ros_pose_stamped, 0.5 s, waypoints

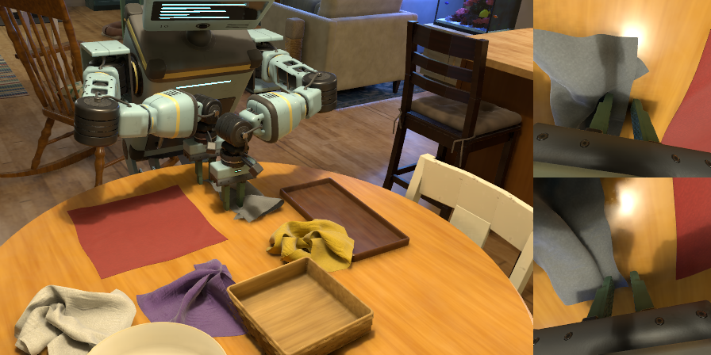R 327 -63 13, 0 0 -100, -1 -100 0, 25. L 485 -58 14, 0 0 -100, -1 -100 0, 28. Base. Camera 1532 -611 717, -75 47 -47, 51 86 5
right_pose: {position: {x: 0.3269, y: -0.0632, z: 0.0131}, orientation: {x: -1.000, y: 0.003, z: -0.002, w: 0.002}}
right_gripper: {position: 0.0254}
left_pose: {position: {x: 0.4855, y: -0.0580, z: 0.0136}, orientation: {x: -1.000, y: 0.003, z: -0.002, w: 0.000}}
left_gripper: {position: 0.0280}
base: {forward: 0.0000, left: 0.0000, turn_left: 0.000}

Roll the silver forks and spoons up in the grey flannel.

right_pose: {position: {x: 0.3267, y: -0.0636, z: 0.0098}, orientation: {x: -1.000, y: 0.003, z: -0.006, w: -0.001}}
right_gripper: {position: 0.0165}
left_pose: {position: {x: 0.4849, y: -0.0581, z: 0.0095}, orientation: {x: -1.000, y: 0.002, z: -0.003, w: -0.001}}
left_gripper: {position: 0.0184}
base: {forward: 0.0000, left: 0.0002, turn_left: 0.000}
